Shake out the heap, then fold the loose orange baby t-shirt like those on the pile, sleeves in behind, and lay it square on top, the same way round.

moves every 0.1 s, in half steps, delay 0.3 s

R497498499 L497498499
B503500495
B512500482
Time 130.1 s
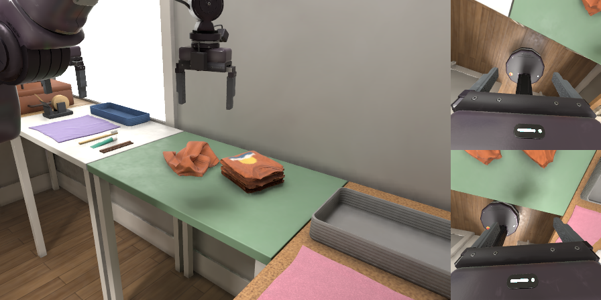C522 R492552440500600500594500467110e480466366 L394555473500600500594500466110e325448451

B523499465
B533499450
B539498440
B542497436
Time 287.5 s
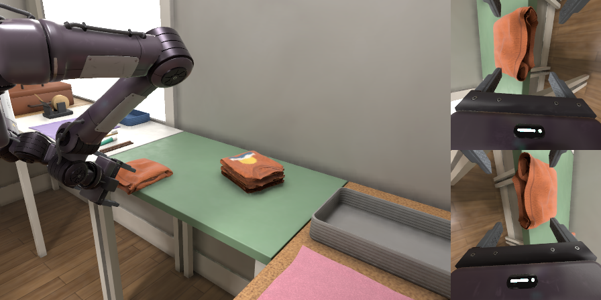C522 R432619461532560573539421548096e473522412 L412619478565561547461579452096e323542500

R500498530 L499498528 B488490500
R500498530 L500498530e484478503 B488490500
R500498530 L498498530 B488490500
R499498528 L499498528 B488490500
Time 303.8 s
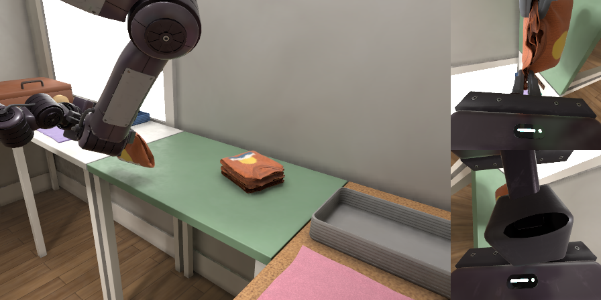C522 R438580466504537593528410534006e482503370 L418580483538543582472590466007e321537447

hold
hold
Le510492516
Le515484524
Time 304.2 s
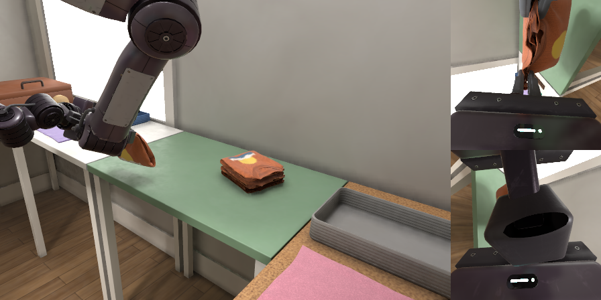C522 R438580466504537593528410534006e482503370 L418580483538543582472590466007e321537447

L498496501500500500500e511482526
R492496503497502503500 L494494506495502504500e496482525
R487492507493504509500e505502490 L489492512492504507500e479478524
R485488512489506510500e505506483 L488490515489506510500
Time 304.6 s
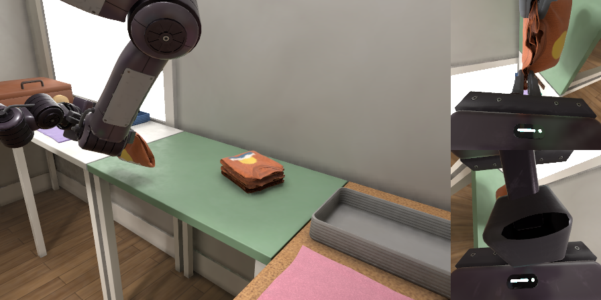C522 R438580466504537593528410534006e482503370 L418580483538543582472590466007e323534451

R484490510487508511500e503504490 L488488515489508510500
R482488510487510511500 L489488517489510510500
R485486512487512511500 L490488518487512511500
R481488513488512513500 L490488518486514513500
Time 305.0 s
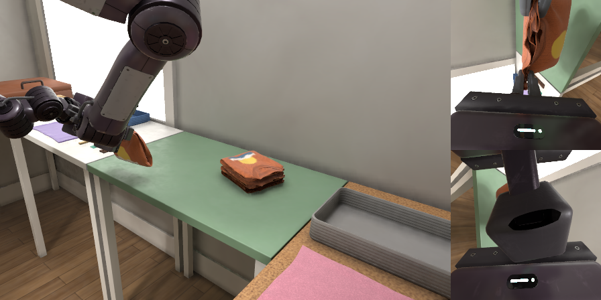C522 R435579468505543590535415539006e482503367 L416579486538551578465585461007e317529456

R481488511488512515500 L489488517486514513500
R480488509488514515500 L491488518488516513500
R478486510488516515500 L491488518488516515500
R478486510486516515500 L491488518487518517500
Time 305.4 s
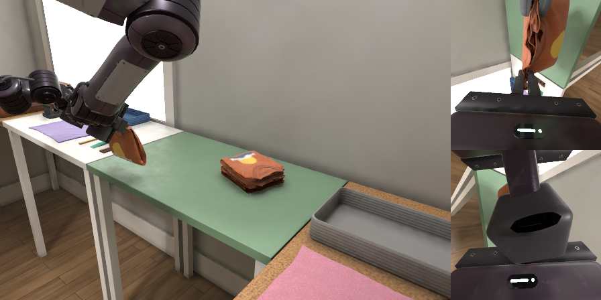C522 R431576471508552585546422543006e482504368 L414576491539561569454578457007e305524457

R479488512486516515500 L491490518487518517500
R479488512489518517500 L490490520488518519500
R479488512490518518500 L490488520488520519500
R479486512490520518500 L492488520488520519500
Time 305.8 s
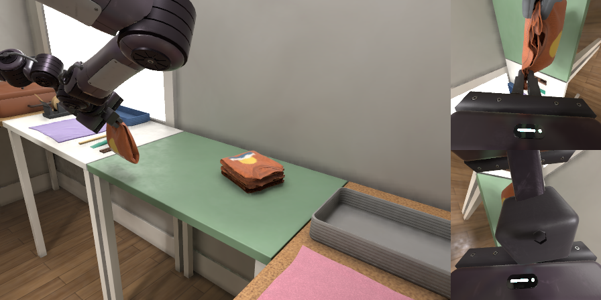C522 R427574474512561578559433544006e478510369 L412574496539571558441568456007e301527451

R479486512490520518500e459538516 L494490519488522521500
R476488510490522520500e455538516 L494488519491522522500
R477488512490522520500e448538516 L493488517491522522500
R476488510491522522500 L497486516493524522500
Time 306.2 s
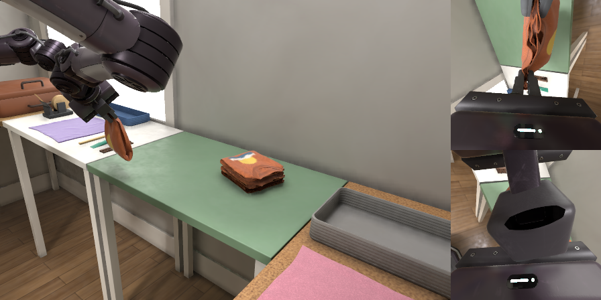C522 R422571477513569571574445539006e470519371 L410572501536581545427555460007e312535447

R476486510493524522500 L501486515493526522500e543450574
R476488510495524521500 L500488513493526524500e514408605
R476488510495524521500 L491488518494524525500e506390602
R478488510497524522500 L491490516496522525500e516394581
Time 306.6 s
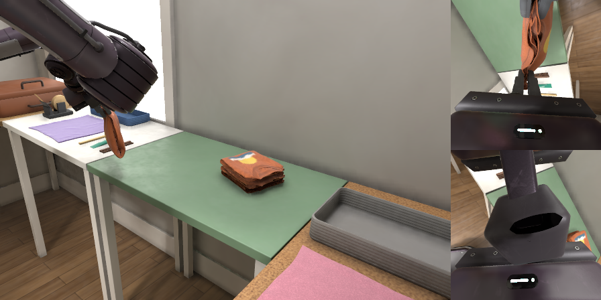C522 R417569480513576563587461529006e459527374 L410569505530589534413541471007e324531456

R478488510497524522500 L495488515495524523500e526406561
R477490508497526522500 L498488511497526522500e533416546
R477490508499526522500 L500488511500526523500e538424535
R478490510502526523500 L499490509500526523500e545434527
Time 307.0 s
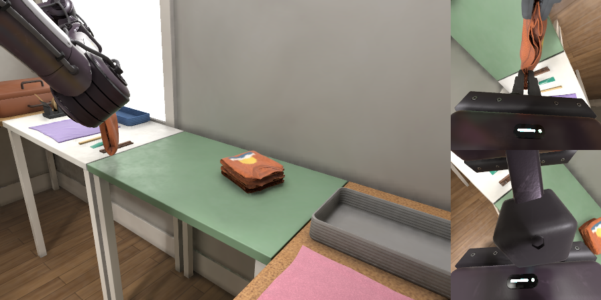C522 R412567484511581558596477513006e448532376 L409568509519595526404523487007e326509474

R480490509503526522500 L501490508502526523500e549440519
R480490509503526522500 L502490506503526522500e549448513
R482492508503526522500 L504490505503526522500e549450508
R482492508505524521500 L503492503503526522500e550456504
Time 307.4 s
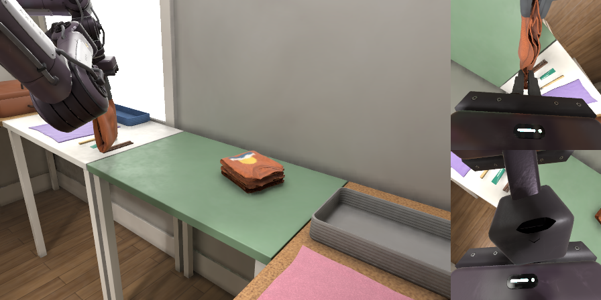C522 R407565486508583555600495494006e440534378 L408566512507597522400506506007e334494480

R482492508507524521500 L505492502505526521500e551462499
R484492508507526519500 L504494501507524521500e547470496
R484492508507526519500 L504492501508524518500e545474495
R483494506508524518500e500496506 L506494498508526518500e542476494
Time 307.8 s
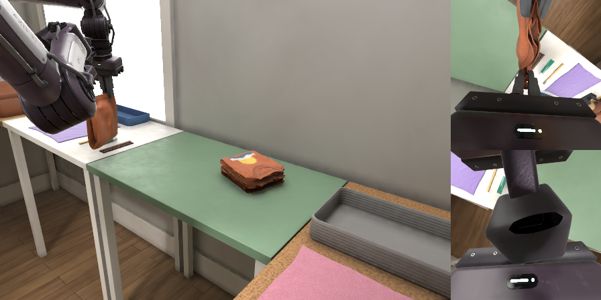C522 R403564489505582556596511475006e436535378 L409565514496597524404489526007e343484481

R485496505510524518500 L505494496508526518500e542476492
R489496506510524518500 L504494494508524518500e539478491
R489496506510524518500 L506494494510524518500e537476491
R489496506510522516500 L506496494512524515500e537474491
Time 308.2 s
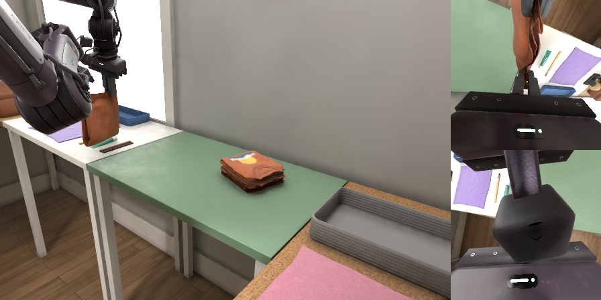C522 R399563491505580560587526458006e436535379 L410564515487594532413474542007e351478480

R491496505511522513500 L506496494512522515500e536478487
R491496505511522513500 L506496492511522513500e532482489
R491498503511522513500 L506498492511522513500e531482487
R491496503512520511500 L506496492510520511500e529476486
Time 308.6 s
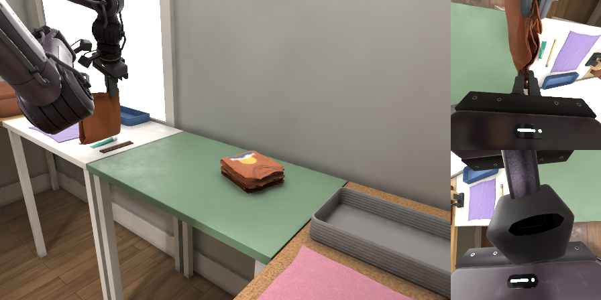C522 R397562493506576564574540446006e436534379 L412563514482589541426460554007e358472478

R494496502512518509500 L506496492510518509500
R498498501506510506500 L504498492506510506500
hold
hold
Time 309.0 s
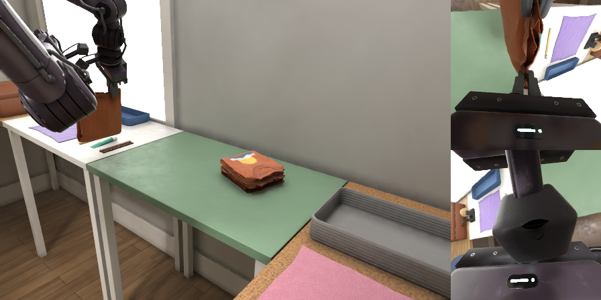C522 R395562495510571569561551439006e437534380 L413563513481584551439449561007e363468476

hold
hold
L499496496500502500500
hold
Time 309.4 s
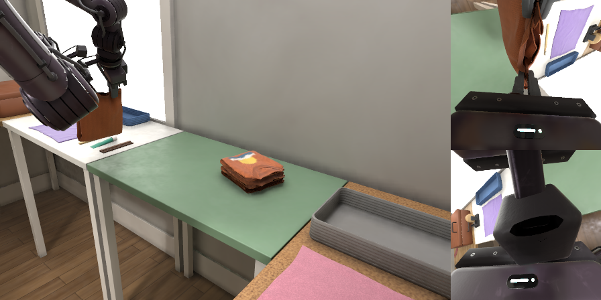C522 R394562495511570570558553438006e437534380 L413563513481583553442447562007e364468476

R501498496
hold
hold
hold
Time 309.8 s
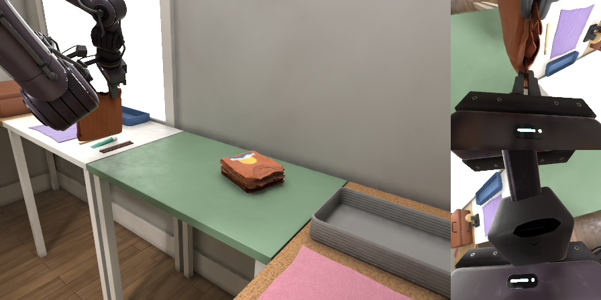C522 R394562495511570570558553438006e437534380 L413563513482583553442447562007e363468476

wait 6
B504496499
B510489497
B517481495
B524475493
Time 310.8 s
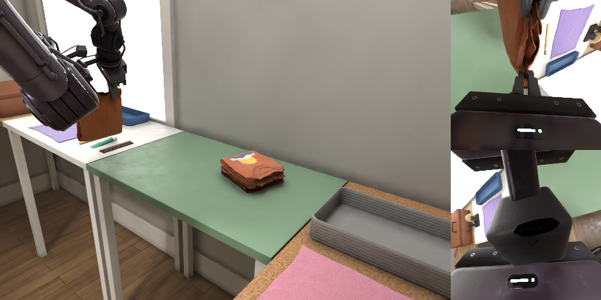C522 R395562495511570570558553438006e438534380 L414563513482583553442448562007e364468476

L509500497 B530469491
B534463489
B538458488
B542455487
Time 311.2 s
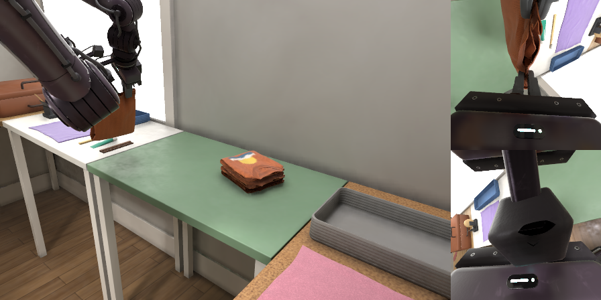C522 R412562495512570570557553437006e453534379 L432563513483583553444447564007e381468477

B544453487
B545452486
B545451486
B545452486
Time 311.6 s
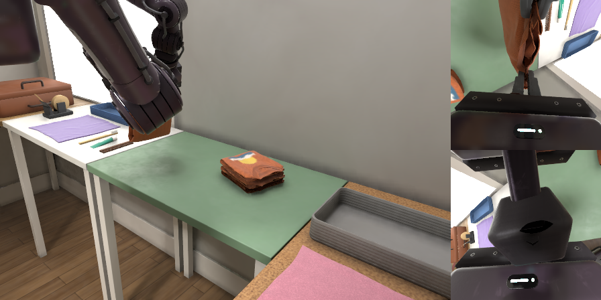C522 R444562495515570569554553435006e480534378 L464563512485583554446447566007e412468478

B543454487
B540457488
B536461489
B532466490
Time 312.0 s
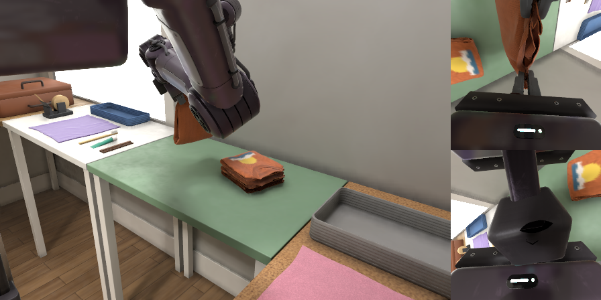C522 R479562494518570569552553433006e509534375 L499563510487583555449447568007e445468478

B527471492
B520478494
R496498499500502500500 B514485495
R493498498 B508492497
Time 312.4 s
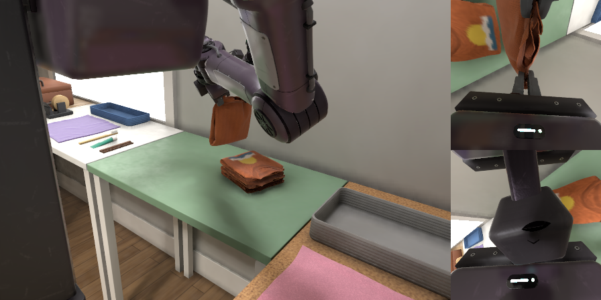C522 R504562491519570568549553431006e531534372 L525563507489583555451447569007e470468477

hold
hold
hold
hold
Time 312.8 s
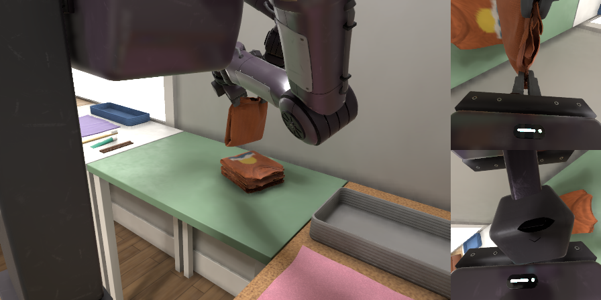C522 R511562490520570568548553430006e537534371 L532563506489583555452447570007e477468476

hold
hold
hold
hold
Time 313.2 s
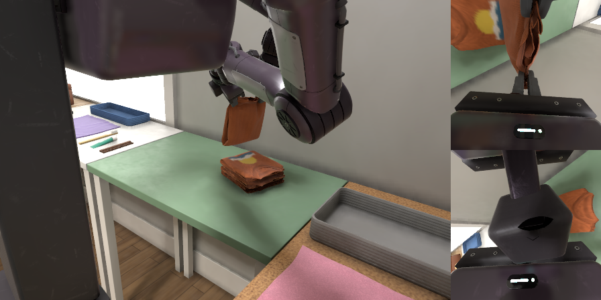C522 R510562491521571568548553430006e536534371 L531563506489583555452447570007e477468476

hold
hold
hold
hold
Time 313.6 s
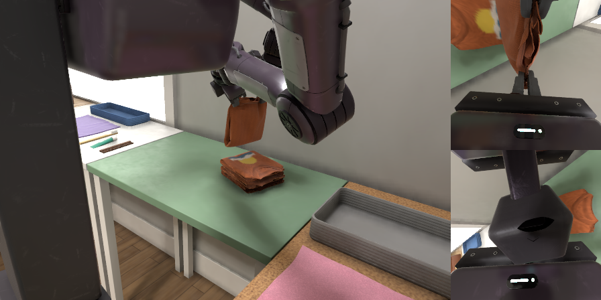C522 R510562491521571568548553430006e536534371 L532563506489583555452447570007e477468476

hold
hold
R493504498 L493504498
R488510502 L487510500
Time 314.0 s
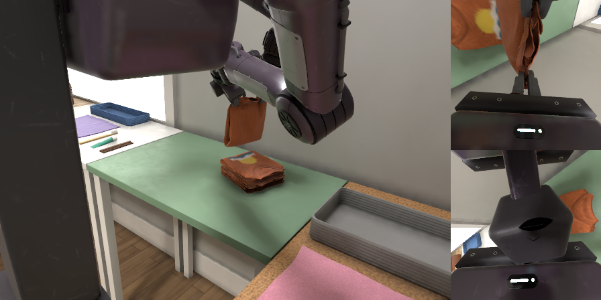C522 R511562491521571568548553430006e536534371 L532563506489583555452447570007e477468476

R484516503 L485516501500502500500
R484520503500502500500 L486518503
R488522502 L488522502
R492522501 L492524501
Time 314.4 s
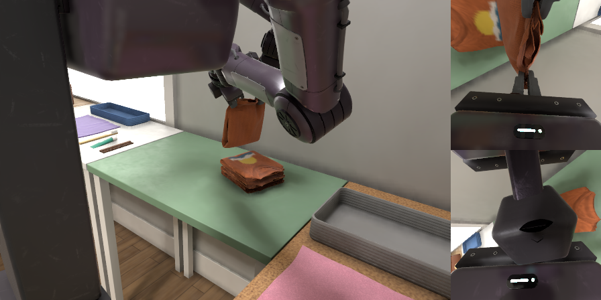C522 R508565492521571568548553430006e535533372 L530565506490583555452447570007e476469477

R496524499 L494524500
R497524499 L497522499
R497522499 L497520499
R497518499 L497518499500502500500
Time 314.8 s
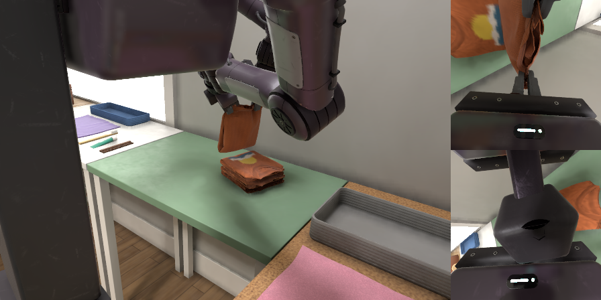C522 R506570493521571568548553430006e533533373 L528571508490583555452447570007e475472478

R499510498 L499510498
hold
hold
hold
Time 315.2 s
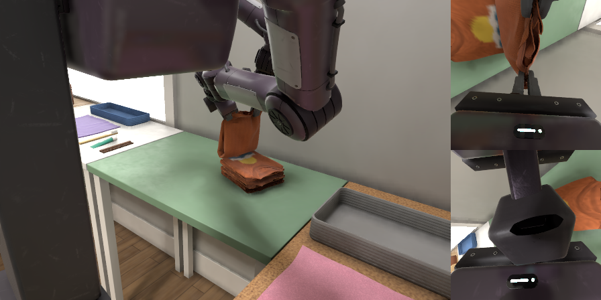C522 R506574493521571568548553430006e532533374 L527575508490583555453448571007e475474477

hold
hold
R501498497 L499496496
hold
R501496496
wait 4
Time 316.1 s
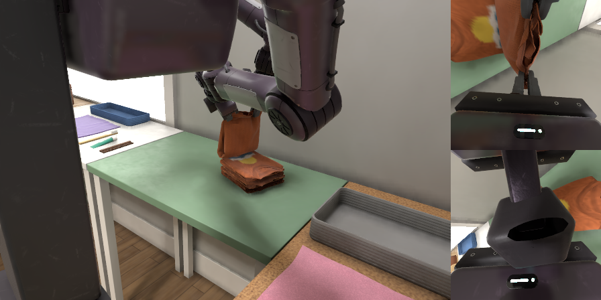C522 R506574493521571568548553430006e533533373 L528575508490583555453448571007e475474478

R505502490 L505500490
R509506484 L509504484501500502500
R512508479503502501500 L514508478
R513508476 L515510476503500501500
R515512476 L515510476
R514514474503500501500 L514512474
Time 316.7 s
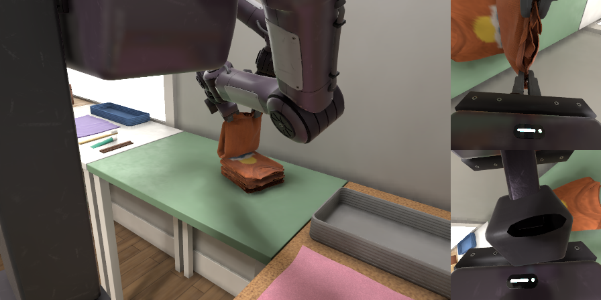C522 R508575491521570568548553430006e534534371 L529576506490583555453447571007e478475476

R516516473 L514516474503500501500
R516518473503500501500e519506476 L515518471
R518520473e519504476 L517520471503500503500
R518522473503500501500e517506475 L515522471
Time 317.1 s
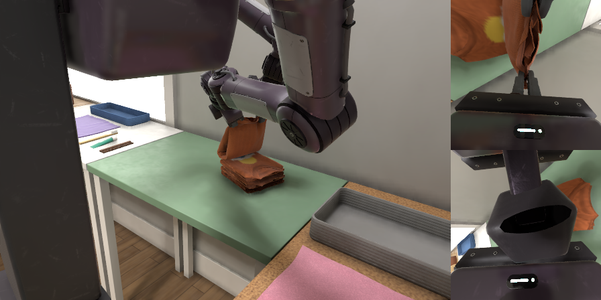C522 R511578486521570569547555430006e538536366 L532579501489582556453446570007e483479472

R515524471503500503500 L516524473503500501500
R514526472503500503500 L514524474503502501500
R514526474 L514524474505502502500
R515528476504500501500 L513526476505500502500
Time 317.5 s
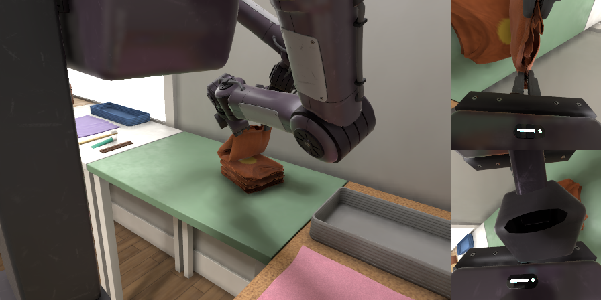C522 R515583481520569570546556431006e542538360 L536584496488581557454444569007e488484467

R513526476505500502500 L513526476503500503500
R512526479503500503500 L511526477503500503500
R510526482503500503500 L510526480
R509526482 L509524482504502501500
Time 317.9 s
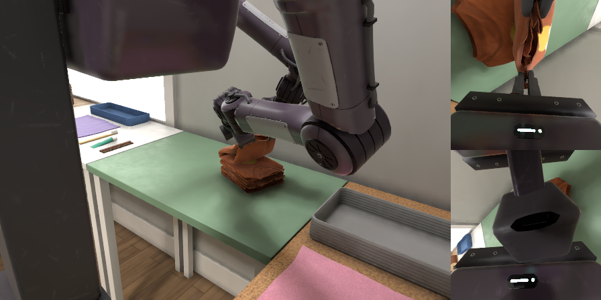C522 R518589476519567572545559433006e544539354 L540590491486579560455441567007e494490460

R509524482503500501500e509498488 L507522485504502501500
R508520487504500501500 L505520485503500501500
R507518489 L506518487503500501500
R504518488503500501500 L505514490503500501500
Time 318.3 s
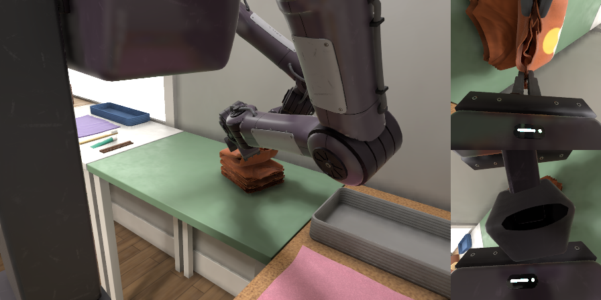C522 R520595472518566573544561434006e545540350 L542596487486577562456439566007e497496453

L500506494
hold
hold
hold
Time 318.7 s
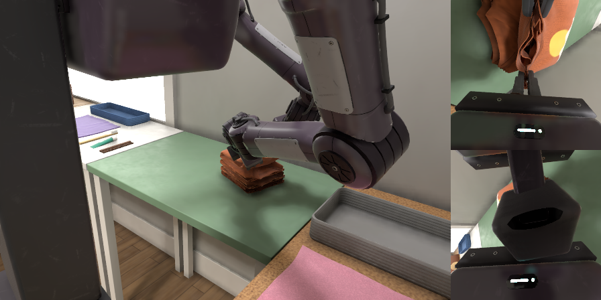C522 R522599470517565574544563435006e546540348 L544600485484576563456438565007e499500448

hold
hold
R498500501 L496500499
hold
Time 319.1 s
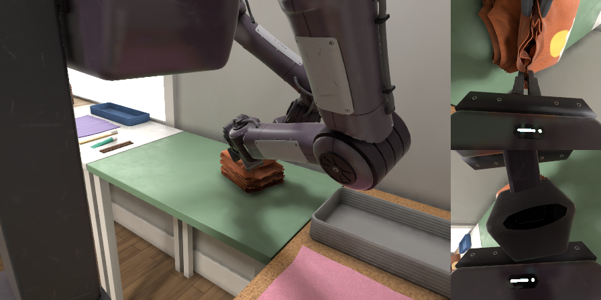C522 R522599470517564575544563436006e546540348 L544600485485576563456438565007e499500448

hold
R497498499 L496498499
hold
hold
hold
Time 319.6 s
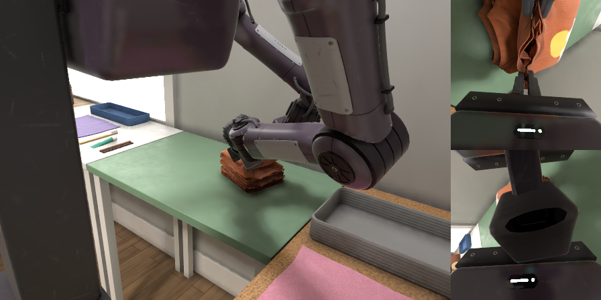C522 R522599470517564575544563436006e546540349 L544600485485576563456438565007e498500448

hold
R499504496 L498502494501500502500
R499508492501500502500 L499506492e499520485
R500512489 L499510490
R500514489 L497512491503500501500
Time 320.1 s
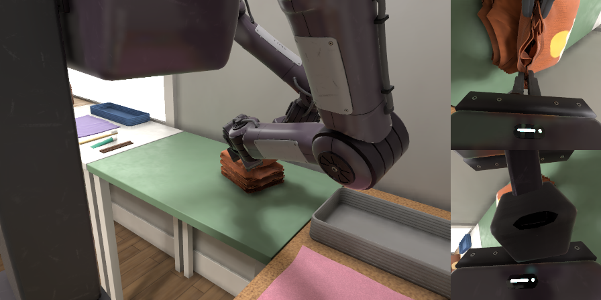C522 R522600470517564575544563436006e546540349 L544601485484576563456438565007e499500447

R500516489501500502500 L500514489503502501500
R500516489 L500514489503502501500
R501514491 L499512492e498526477
R502512493502500499500 L500510494e496524482
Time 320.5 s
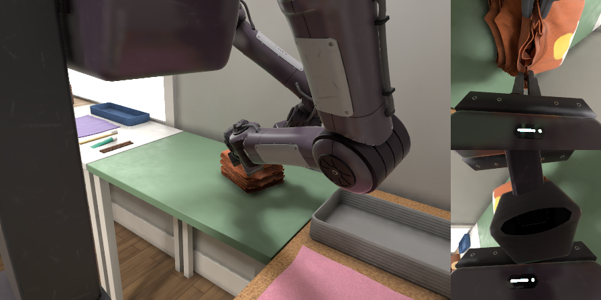C522 R522603468516564575543564436006e545541347 L544604483484575564457436564007e499504444

L497508497
L497504497
hold
hold
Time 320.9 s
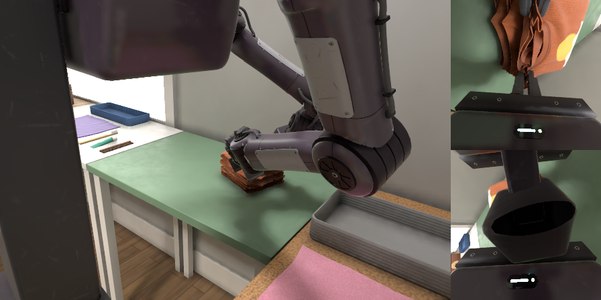C522 R523605467516564575543565437006e545541346 L544606482483574565458435564007e498508440

hold
R498496501500500500518 L497502499499500498517
R499494503 L496500499
R499492503 L496498499497498499500
R499490503 L496494501e494500513
R498490501 L498494501497500499500
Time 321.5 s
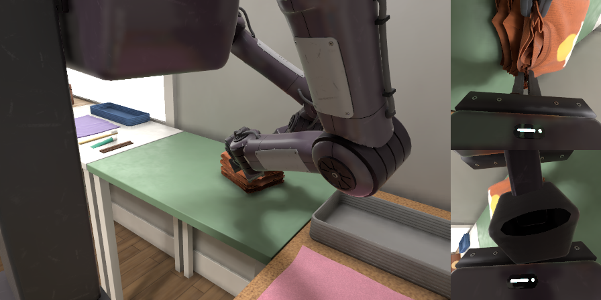C522 R523605467516564575543565437006e545541346 L544606482484574565458435563007e498508441

R498492501 L496494501
R497492499500498500500 L496492499
R499492496 L497492497
R502492493 L501492491
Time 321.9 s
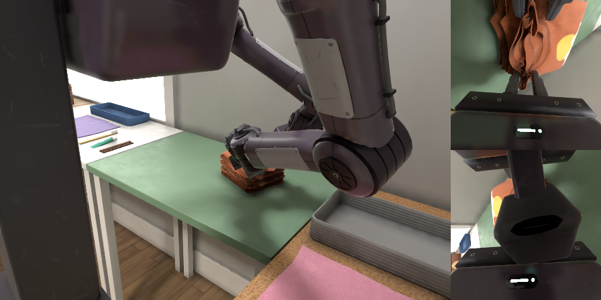C522 R523603467516564575543564436024e546541346 L544605482483575564457436564024e497507443

R504492488 L504490488
R507490485 L507490485
R510490482 L510488482
R512490479e517492483 L511488477
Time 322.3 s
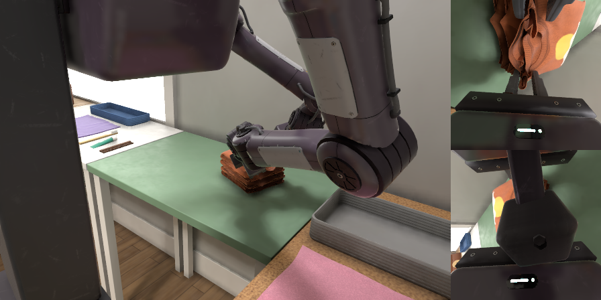C522 R523602466515564575543564437024e547541344 L545603481483575564457436564024e498506443

R513488476e519492483 L510486475
R513486476e518492479 L510486475
R513486476 L511484477
R512484479 L510484480
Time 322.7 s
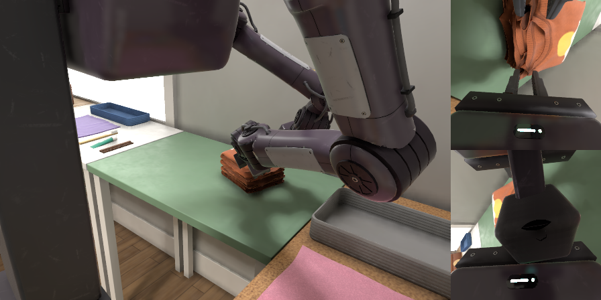C522 R526600462515564575543564437024e550539340 L548601476483575564457436564024e500506439

R510484482 L509482482
R508486487 L505484485
R503488490 L503486490
R501494496 L499490496
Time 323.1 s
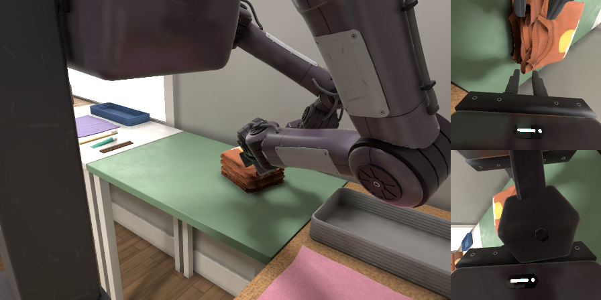C522 R530597457515564576543565437024e554538335 L551598472483575564457436564024e502505435

hold
hold
hold
hold
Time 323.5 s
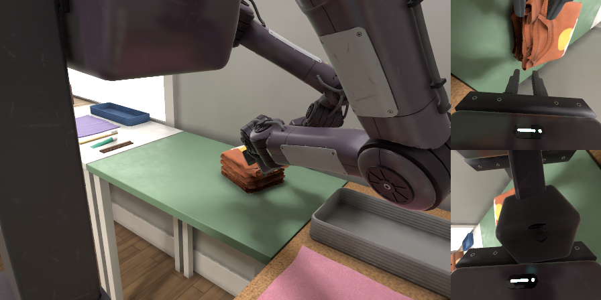C522 R531595456515564575543564437024e555537333 L552596471483575564457436564024e502504435

R497498499
L494498500
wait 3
R489494487 L494480502499500496500
R481488471 L492460507496500495500
R476484462500498500500 L489448512494500494500e492450562
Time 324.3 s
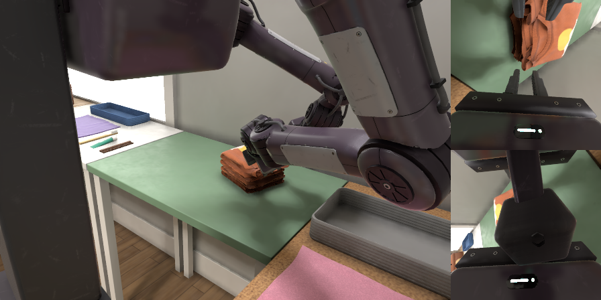C522 R531595456515564575543564437024e555537333 L552596471483575564457436564024e502504435

R474482462500498500540 L487446511493502492540e492436562
R475482464500498500540 L481446513492502490540e485434565
R474484469500498500540 L477448514490500489540e476432564
R478484474500498500540 L472450516487500486540e459432571
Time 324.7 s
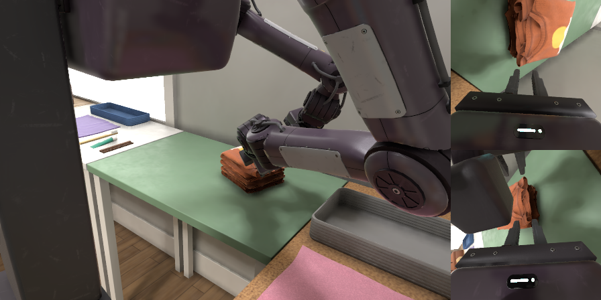C522 R527592450515564576543564437024e556537328 L551588472487578562455440566024e500493449

R477486476500498500540 L465454514483502483540e442440577
R478488478502498499537 L455456511483502481529
R478486480502498499500e506494494 L450456507482502479500
R481488481500498500500 L443458505482502479500
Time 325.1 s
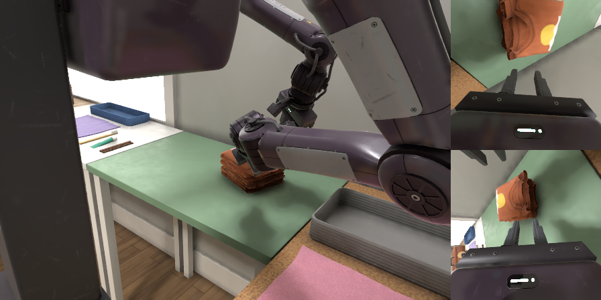C522 R523589443513564576544565438040e557536324 L546577476496583555450451571049e491479465

R484488484500498500500 L438460505483502481500
R485492486500498500500 L433466502483502483500
R487492488 L430472501483502483500
R490494491500498500500 L432478500486502484500
